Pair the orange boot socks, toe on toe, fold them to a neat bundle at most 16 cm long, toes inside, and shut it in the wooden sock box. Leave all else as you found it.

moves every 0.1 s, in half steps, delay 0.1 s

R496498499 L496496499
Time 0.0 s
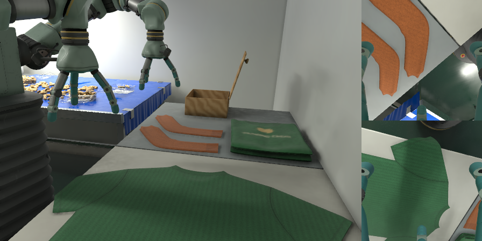C518 R443544417500600500548500588142t500418647i571541647m429541647e399496364 L480544506500600500452500412142t500582647i571459647m429459647e429468552

L497496500
L496496502
L497494508500498500500
L494494513498496499500
L494492521498492499500
L492490527496490499500
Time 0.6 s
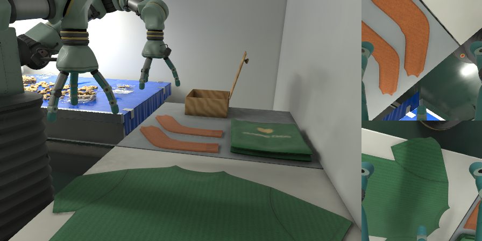C518 R443544417500600500548500588142t500418647i571541647m429541647e399496364 L480544507500600500453500412142t500582647i571459647m429459647e429468553

L490488533496488499500
L487488536496486499500
L485490542494486501500
L484492543493484499500
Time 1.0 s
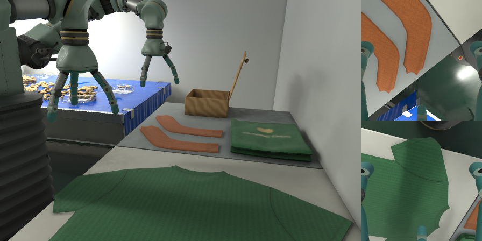C518 R443544417500600500548500588142t500418647i571541647m429541647e399496364 L479542512501600497459498409142t500582647i571459647m429459647e426469557

L481494546492482501500
L478496547490482503500
L476498547489480504500
L472502544486480504500
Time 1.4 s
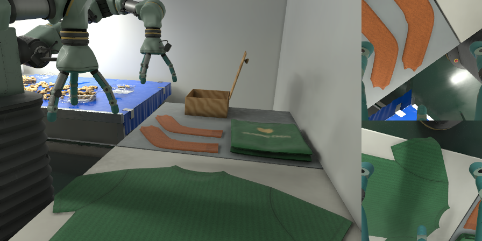C518 R443544417500600500548500588142t500418647i571541647m429541647e399496364 L477542520500600492468492406142t500582647i571459647m429459647e419474566

L470508540486480504500e470550550
L469514536485482506500e473560550
L468518528484484508500e477566548
L468522521483486509500e481570543
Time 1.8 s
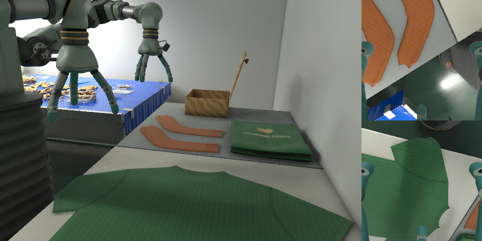C518 R443544417500600500548500588142t500418647i571541647m429541647e399496364 L473543525499599485477485404142t500582647i571459647m429459647e415479572

R498496499 L468524511480486509500e485572539
L472528500480488509500e490580535
L472530490480492512500e502584527
L475530477480496512500e508588522
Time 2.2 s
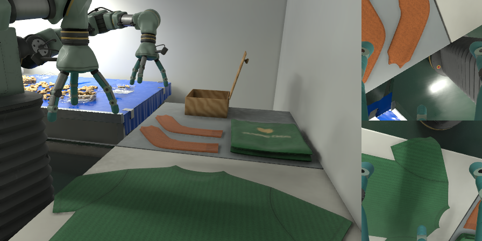C518 R443544417500600500548500588142t500418647i571541647m429541647e399496364 L469547527496597474485474405142t500582647i571459647m429459647e412490579

L476528466480500512500e517588514
L479526455480502512500e526588506
L481522447483506512500e535588497
L483516438484508510500e544582489
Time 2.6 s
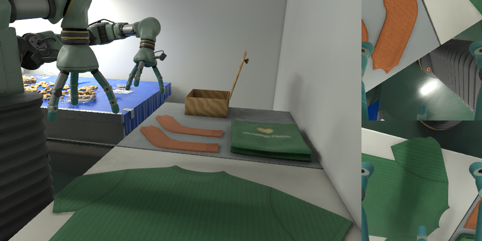C518 R443544417500600500548500588142t500418647i571541647m429541647e399496364 L465552521489592463488462408142t500582647i571459647m429459647e414505582

L486510430487512510500e552576480
L487502423488514508500
L488496419491516508500
Re502502504 L487490416493518505500e566544458
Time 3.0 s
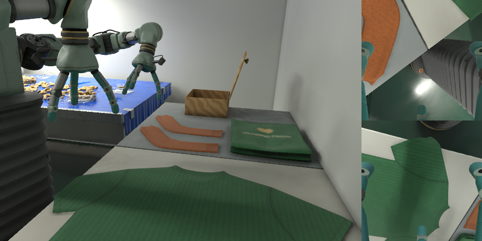C518 R443544417500600500548500588142t500418647i571541647m429541647e399496364 L464554511483589458485456412142t500582647i571459647m429459647e419513580

L487482416498520503500e570534453
L487474416500522500500e572518448
Re502502504 L487466416503522500500e573504440
L488462422505522497500e572494442
